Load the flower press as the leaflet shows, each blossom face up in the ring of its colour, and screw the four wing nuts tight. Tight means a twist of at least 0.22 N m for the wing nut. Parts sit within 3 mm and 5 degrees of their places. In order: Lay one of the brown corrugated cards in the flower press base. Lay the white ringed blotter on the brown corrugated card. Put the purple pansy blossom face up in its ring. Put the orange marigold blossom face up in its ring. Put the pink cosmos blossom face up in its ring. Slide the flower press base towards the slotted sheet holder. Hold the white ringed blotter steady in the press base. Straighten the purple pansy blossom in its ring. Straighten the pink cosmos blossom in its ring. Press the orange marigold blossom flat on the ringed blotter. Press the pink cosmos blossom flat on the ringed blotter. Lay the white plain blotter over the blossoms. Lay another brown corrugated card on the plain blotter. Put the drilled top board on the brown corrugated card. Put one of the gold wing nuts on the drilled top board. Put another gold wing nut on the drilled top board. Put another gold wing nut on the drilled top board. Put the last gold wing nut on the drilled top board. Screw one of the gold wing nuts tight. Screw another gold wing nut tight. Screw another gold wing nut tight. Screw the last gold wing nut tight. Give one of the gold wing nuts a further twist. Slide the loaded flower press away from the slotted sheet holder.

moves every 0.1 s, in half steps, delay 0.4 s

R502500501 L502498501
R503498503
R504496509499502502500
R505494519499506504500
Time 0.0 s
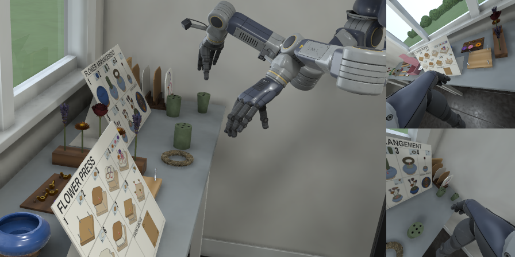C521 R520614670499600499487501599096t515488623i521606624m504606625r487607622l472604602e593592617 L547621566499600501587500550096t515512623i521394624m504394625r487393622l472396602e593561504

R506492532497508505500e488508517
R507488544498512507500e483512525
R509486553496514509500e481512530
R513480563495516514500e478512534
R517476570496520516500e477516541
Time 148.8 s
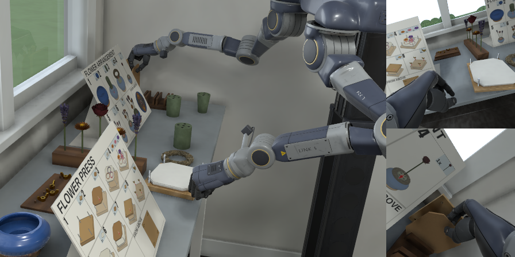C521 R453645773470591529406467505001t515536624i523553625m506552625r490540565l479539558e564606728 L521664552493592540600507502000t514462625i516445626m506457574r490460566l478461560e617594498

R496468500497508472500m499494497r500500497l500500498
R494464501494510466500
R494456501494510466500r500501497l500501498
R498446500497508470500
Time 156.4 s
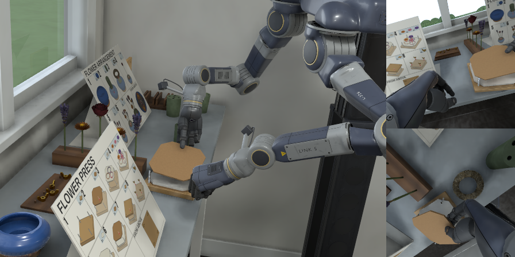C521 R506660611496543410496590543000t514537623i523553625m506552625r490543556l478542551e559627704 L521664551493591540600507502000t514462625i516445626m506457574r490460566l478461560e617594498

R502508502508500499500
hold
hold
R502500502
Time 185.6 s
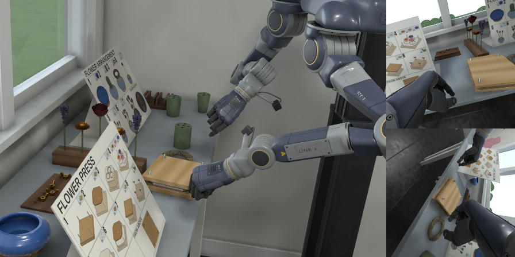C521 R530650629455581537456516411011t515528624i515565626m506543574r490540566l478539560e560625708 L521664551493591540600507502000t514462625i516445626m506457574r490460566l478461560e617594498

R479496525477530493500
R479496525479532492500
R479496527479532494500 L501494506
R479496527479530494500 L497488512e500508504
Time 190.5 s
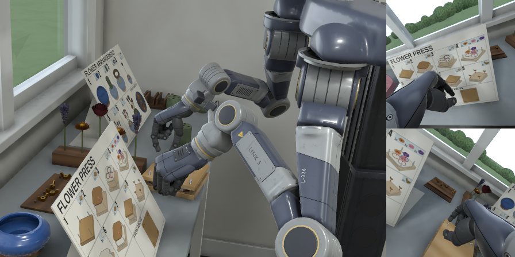C521 R494646577498599486401500514011t515528624i515565626m506543574r490540566l478539560e574623636 L499639502495597526598500519000t514462625i516445626m506457574r490460566l478461560e561621433

hold
hold
hold
hold
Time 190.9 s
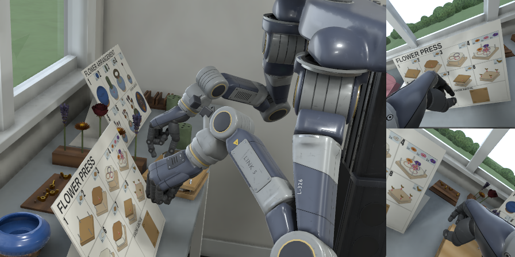C521 R492646569498599486401500514011t515528624i515565626m506543574r490540566l478539560e573623626 L497639495495597526598500519000t514462625i516445626m506457574r490460566l478461560e557621423

hold
hold
hold
R488494502
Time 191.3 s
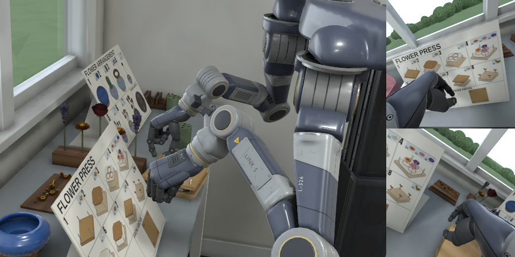C521 R492646570498599486401500514011t515528624i515565626m506543574r490540566l478539560e572623626 L497638496495597525598500519000t514462625i516445626m506457574r490460566l478461560e557621423

R470486503
R444484506
R420484508e423506490
R406490511500502500500e413492500
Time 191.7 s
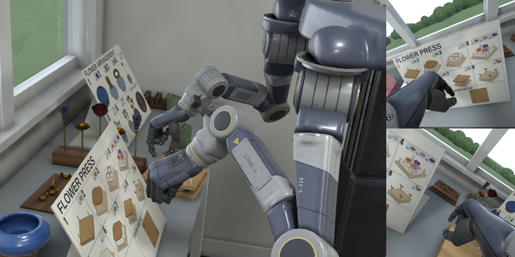C521 R492646570498599486401500514011t515528624i515565626m506543574r490540566l478539560e572623626 L497638496495597525598500519000t514462625i516445626m506457574r490460566l478461560e557621422

R401494512500504502500e413482504
R399502512500506502500e419478501
R398510511500508502500e422476496
R398518511500510502500e429476491
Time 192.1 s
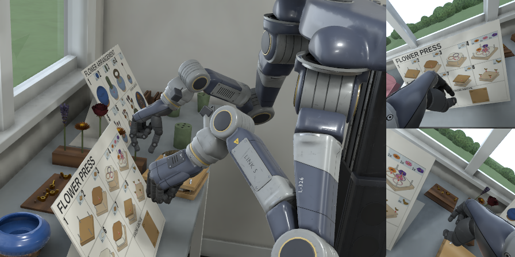C521 R478643571498599486401501514011t515528624i515565626m506543574r490540566l478539560e561625623 L497639495495597525598500519000t514462625i516445626m506457574r490460566l478461560e557621423

R400524510500512502500e435476488
R404532509500510502500e438478483
R406540511501510504500e443482478
R412550510501510504500e446484471
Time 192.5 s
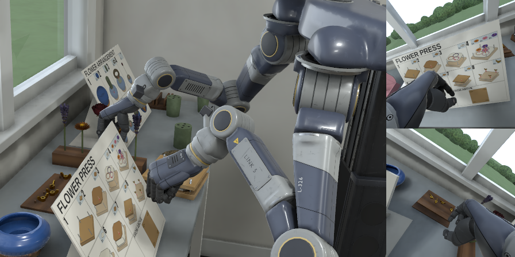C521 R455644574498599486402501519011t515528624i515565626m506543574r490540566l478539560e542620623 L497638496495597525598500519000t514462625i516445626m506457574r490460566l478461560e557621423

R418556507501510504500e449484467
R432558506502510502500
R448554505502508502500
R468538504501506504500
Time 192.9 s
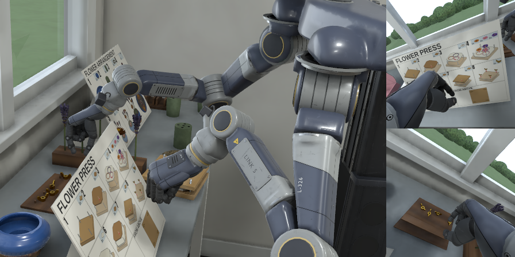C521 R434652575497599486404501526011t515528624i515565626m506543574r490540566l478539560e528616619 L497638495495597525598500519000t514462625i516445626m506457574r490460566l478461560e557621422

R484520503
R496508503
hold
R502500502
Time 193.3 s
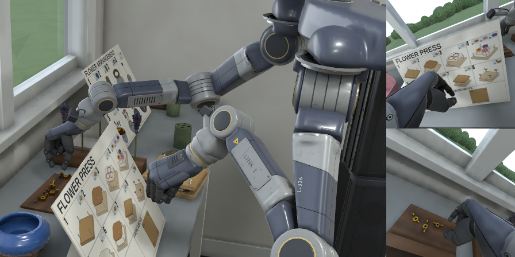C521 R420664576497599486405501532011t515528624i515565626m506543574r490540566l478539560e518613611 L497638495495597525598500519000t514462625i516445626m506457574r490460566l478461560e557621422

hold
hold
R502510502500502500500
R502522502500504500500
R502530498500504500500
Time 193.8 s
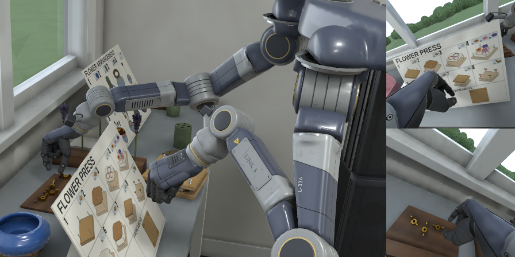C521 R419666576495599487406500533011t515528624i515565626m506543574r490540566l478539560e517613610 L497638496495597525598500519000t514462625i516445626m506457574r490460566l478461560e558621422

R500534498500504500500
R500528498
R502518500
R502508500
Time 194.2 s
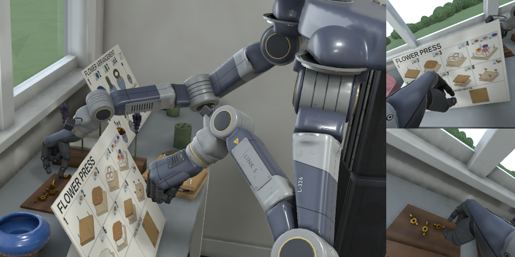C521 R419670576495599487406500535011t515528624i515565626m506543574r490540566l478539560e518614609 L497638495495597525598500519000t514462625i516445626m506457574r490460566l478461560e557621422

hold
hold
Rt500505500i500495500
Rt500506500i500494500
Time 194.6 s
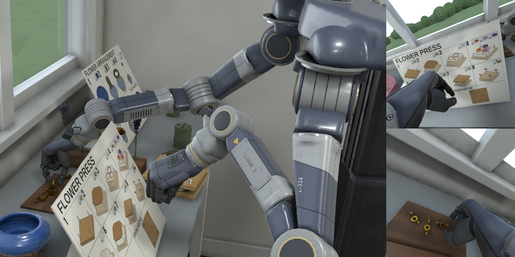C521 R418675576495599487407500536011t515528624i515565626m506543574r490540566l478539560e517615607 L497638495495597525598500519000t514462625i516445626m506457574r490460566l478461560e557621422

Ri501493500
Rt500505500i501493500
Rt500505500i501494500
Rt500505500i501493500
Rt500505500
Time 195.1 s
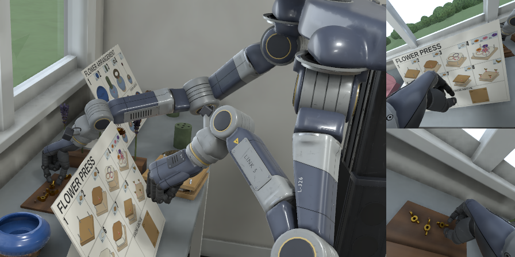C521 R418675576495599487407500536004t515533625i515561626m506543574r490540566l478539560e517615606 L497638495495597525598500519000t514462625i516445626m506457574r490460566l478461560e557621422

Rt500502500
Rt500505498i500494498m500500499r500500499l501500499
Rt501509496i501490496m500500497r500500497l501500497
Rt501510496i502489496
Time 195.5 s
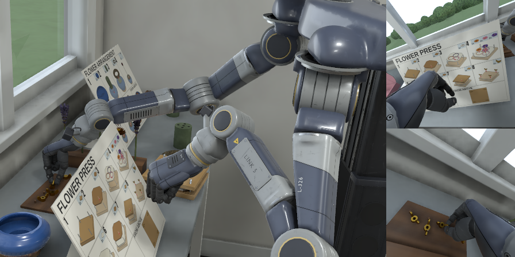C521 R418675576495599487407500536000t515538625i517554626m506543574r490540566l478539560e517615606 L497638495495597525598500519000t514462625i516445626m506457574r490460566l478461560e557621422

Rt501511496m500500497r500500497l501500497
R502496500m500500497r500500497l501500498
R504486499t501510497m500500497l500500498
R504476499m500500497r500500497l500500498
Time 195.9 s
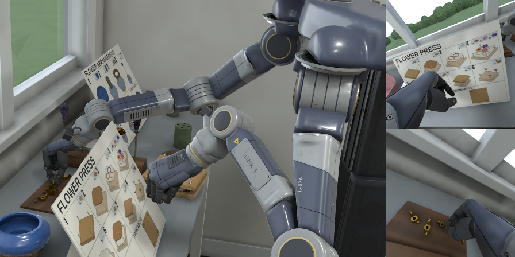C521 R418675576495599487407500536000t515539624i517552625m506543572r490540564l479539558e517615606 L497638495495597525598500519000t514462625i516445626m506457574r490460566l478461560e557621422

R506464499500496500500e497488515
R510456500500490498500m500500497r500501497l500501498
R523450502497480496500
R537450501495470497500m500500497r500501498l500501498
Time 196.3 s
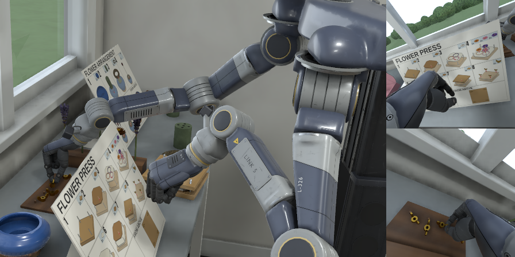C521 R419674576495599487407500536000t515539624i517552626m506544569r490540561l479539555e518615607 L497638495495597525598500519000t514462625i516445626m506457574r490460566l478461560e557621422

R551454501495466497500
R555460502495466495500i501489496m500501498r500501498l500501499
R536476499495478497500
R514492499498492498500
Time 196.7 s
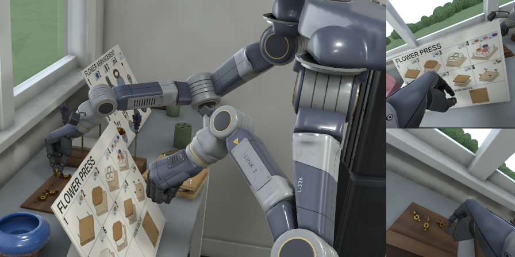C521 R422664576498599485403502525000t515539624i517552626m506544565r490541558l479540553e519613611 L497638495495597525598500519000t514462625i516445626m506457574r490460566l478461560e557621422

Rr499501499l500501499
hold
R506496499500496498500
R528486499497484496500e511494518
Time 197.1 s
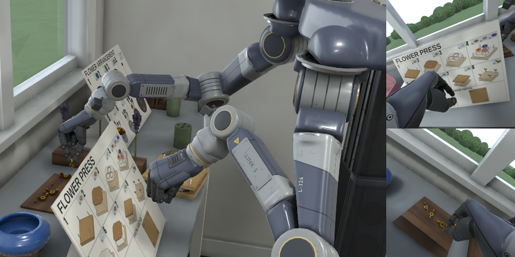C521 R431657576503598483400504506000t515539624i516552626m506544563r490542556l478541551e526614619 L497638496495597525598500519000t514462625i516445626m506457574r490460566l478461560e558621422

R553474500495470497500e528496529
R567472502493464495500e538500530
R571474499493462495500e537502526
R571478497495462495500e535500522
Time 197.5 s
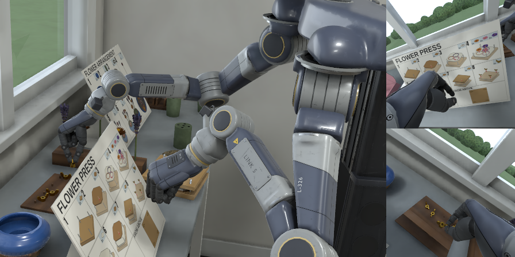C521 R432657575505598482400505503000t515539624i516552626m506545563r490542556l478542551e526614619 L497639495495597525598500519000t514462625i516445626m506457574r490460566l478461560e557621422

R571482497495462495500e532500521
R573484499493462493500
R573486499493462493500
R573488499495462493500
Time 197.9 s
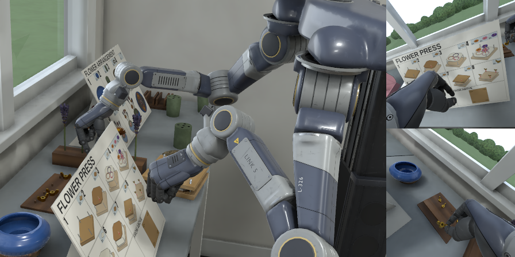C521 R446652576512597481403508477000t515539624i516552626m506545563r490542556l478542551e533614625 L497638496495597525598500519000t514462625i516445626m506457574r490460566l478461560e557621422

R575490497495462493500
R575494497493462495500
R575498497493462495500e528500509
R575502497495462493500
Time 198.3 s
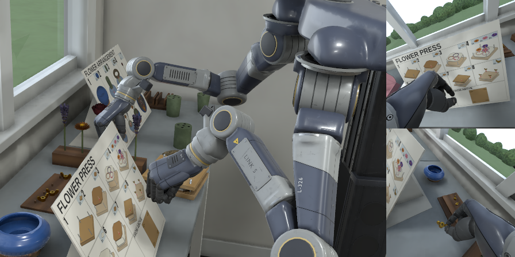C521 R461648576521596481414510451000t515539624i516552626m506545563r490542556l478542551e541614629 L497638496495597525598500519000t514462625i516445626m506457574r490460566l478461560e557621422

R573506499495462493500
R573512497495462493500
R573516497495462495500
R570522495493462495500
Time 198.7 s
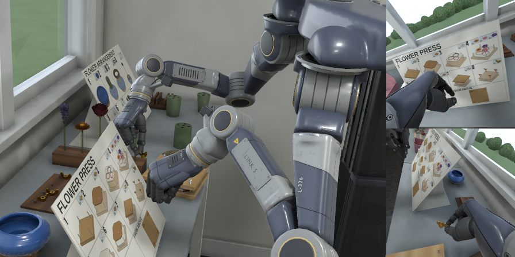C521 R478647575529594485431510428000t515539624i516552626m506545563r490542556l478542551e548615631 L497638496495597525598500519000t514462625i516445626m506457574r490460566l478461560e557621422

R564528496493462495500e516504499
R557532498495464495500
R549534499497468494500
R532528498497478496500
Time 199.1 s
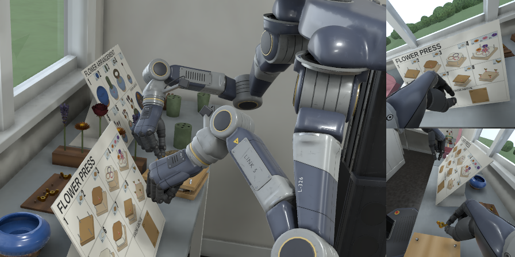C521 R493651575537593491455509411000t515539624i516552626m506545563r490542556l478542551e553617631 L497638496495597525598500519000t514462625i516445626m506457574r490460566l478461560e557621422

R520516498498488498500
R510506498500494498500
hold
hold
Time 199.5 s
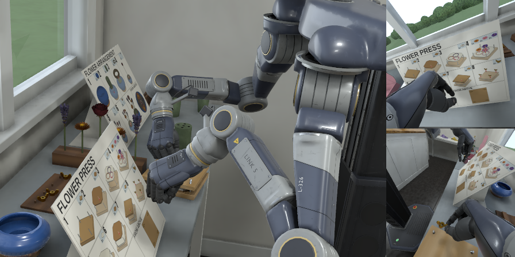C521 R505658575541591497479507402000t515539624i516552626m506545563r490542556l478542551e557618630 L497638496495597525598500519000t514462625i516445626m506457574r490460566l478461560e557621422

R511508514504500501500
R519516525509500502500
R515516514
R504514497
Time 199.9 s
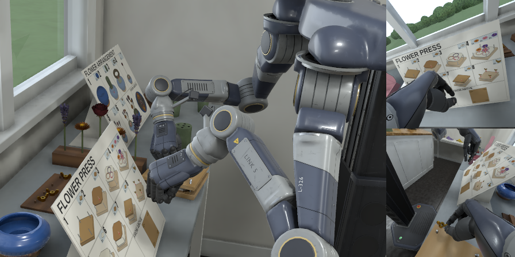C521 R506659575542591498483506402000t515539624i516552626m506545563r490542556l478542551e557619630 L497638496495597525598500519000t514462625i516445626m506457574r490460566l478461560e557621422

R499512492
R499510494
R504508497
R506506501
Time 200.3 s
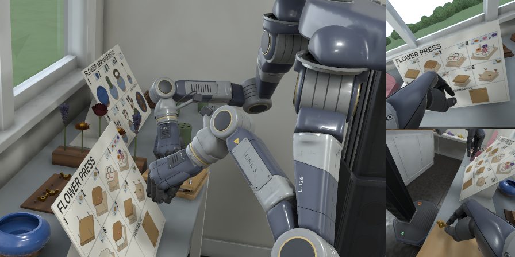C521 R509662578541591502483510402000t515539624i516552626m506545563r490542556l478542551e560619630 L497638496495597525598500519000t514462625i516445626m506457574r490460566l478461560e557621422

R509502502499500504500
R511500502498500511500
R510498500498500521500
R510496500497500529500
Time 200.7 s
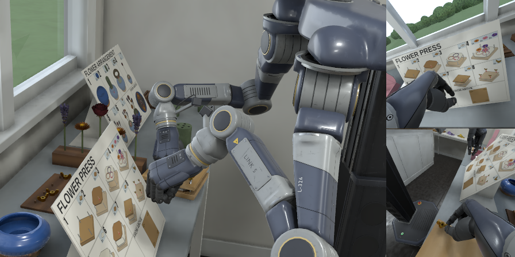C521 R508665577542591502483510402000t515539624i516552626m506545563r490542556l478542551e560620629 L497639496495597525598500519000t514462625i516445626m506457574r490460566l478461560e557621422

R513498502496500533500
R510500500496500531500
R506500499497498519500
hold
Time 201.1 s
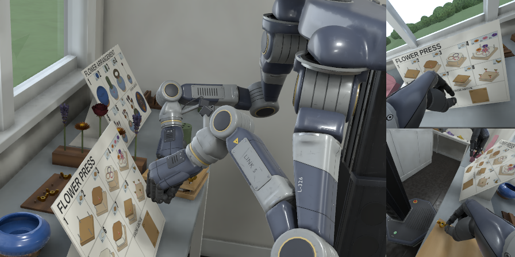C521 R509665577531595500482506402000t515539624i516552626m506545563r490542556l478542551e566621628 L497639496495597525598500519000t514462625i516445626m506457574r490460566l478461560e557621422

hold
Rt501508497i501492497
Rt500503499i500497499
Rt500499500i500501500
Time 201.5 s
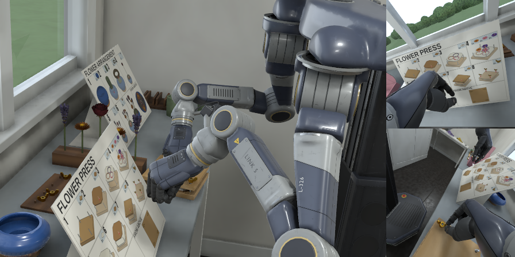C521 R510665577513599498482500402000t515539624i516552626m506545563r490542556l478542551e577623625 L497638495495597525598500519000t514462625i516445626m506457574r490460566l478461560e557621422

Rt500498500i500502500
Rt501497500i500503500
Rt500496500i499504500
Rt500491500i498511500m500500502r500500503l501498503
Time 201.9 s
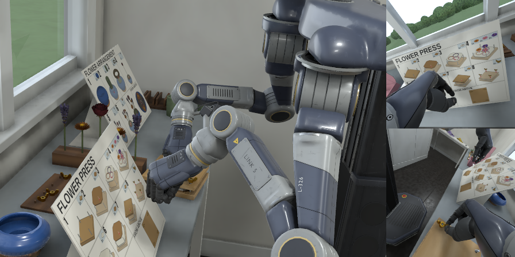C521 R510665577514599498482500402000t515538624i516553626m506545563r490542556l478542551e577623625 L497638496495597525598500519000t514462625i516445626m506457574r490460566l478461560e557621422

Rt500493500i499510500m500499507r500499503l501497505
Rm500499505r500498507l501497505
Rr500500504l500499505
Rm500499504r500500503
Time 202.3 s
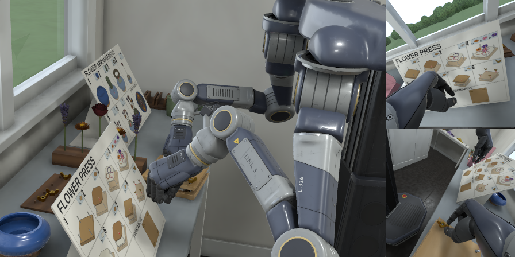C521 R510665577514599498482500402001t515534624i516557626m506545563r490542556l478542551e577623625 L497638496495597525598500519000t514462625i516445626m506457574r490460566l478461560e557621422

Rr500500502l500500503
Rr500500502
R502498500m500500502r500500502l501500501
R502496500m500501502r500500502
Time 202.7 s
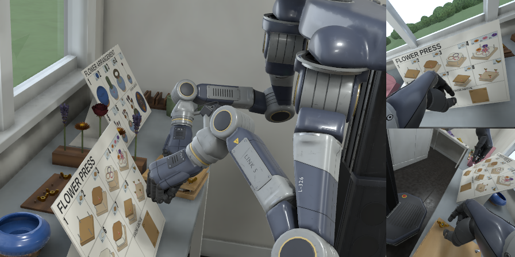C521 R510665577514599498482500402011t515529624i515565626m506544569r490541562l478539557e577623625 L497638496495597525598500519000t514462625i516445626m506457574r490460566l478461560e557621422

R502488500
R502476500498502500500r500499501
R495462497498508500500
R487454494498514498500e488494510
R473456487495522497500
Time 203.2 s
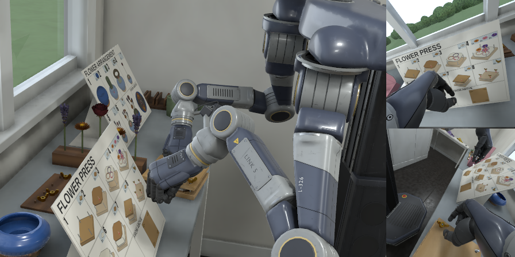C521 R510665577514599498482500402011t515528624i515566626m506543573r490541565l479539559e577623625 L497638496495597525598500519000t514462625i516445626m506457574r490460566l478461560e557621422

R458462479491530498500
R448472473489534498500
R444482474491536496500
R440492474491538496500
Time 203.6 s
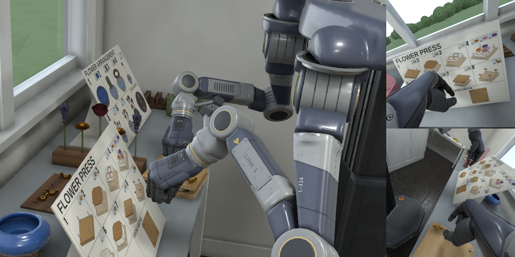C521 R509657577514599496476499403011t515528624i515566626m506543574r490540566l479539559e576622626 L497638496495597525598500519000t514462625i516445626m506457574r490460566l478461560e557621422

R438498475491538498500
R439500477489538498500
R437502479489538498500
R436506481491536498500e475510486
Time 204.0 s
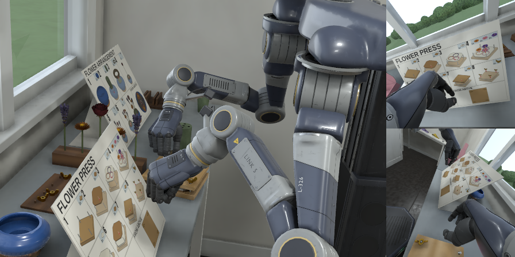C521 R498651571515598486453494412011t515528624i515566626m506543574r490540566l479539559e570624624 L497638496495597525598500519000t514462625i516445626m506457574r490460566l478461560e557621422

R436508485491536498500e474508489
R437506487491538498500e475508484
R437506487491538498500e474508482
R435506491491538498500
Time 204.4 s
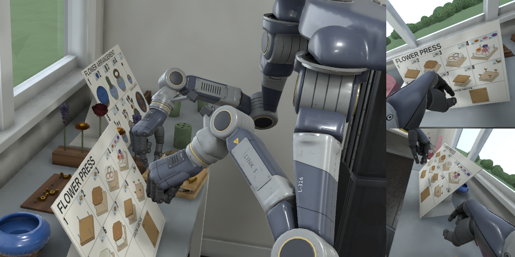C521 R484651566512596474430490429011t515528624i515566626m506543574r490540566l479539559e564628620 L497638496495597525598500519000t514462625i516445626m506457574r490460566l478461560e557621422

R434506494491538498500
R434506496491538498500
R435504498491538498500
R435504500491538498500
